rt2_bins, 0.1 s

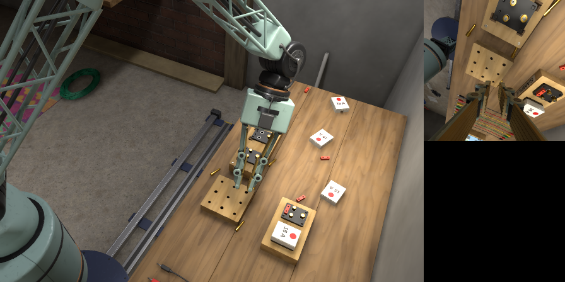R 433 -512 111, -54 -3 -84, 29 -94 -15, 21. Base. Camera -80 -690 886, 58 32 -75, 48 -88 0

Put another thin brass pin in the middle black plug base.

0 117 125 126 128 111 114 224 128 128 128
